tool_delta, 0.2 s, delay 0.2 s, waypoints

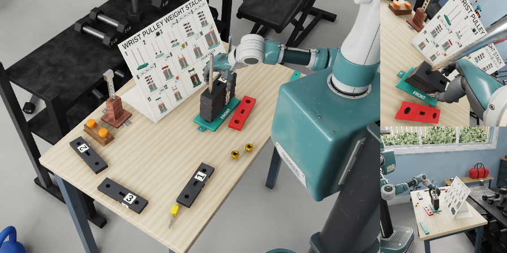R 96 970 1058, 5 99 10, -83 -1 55, 56, tips 15 11 125, 24 82 125, 6 82 126, -10 41 65, -21 39 59. Base. Camera 1108, 0 75 67, 100 0 0

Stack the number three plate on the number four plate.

R494501448499501501501t500500500i500501500m500500500r500500500l500500501 B501500501
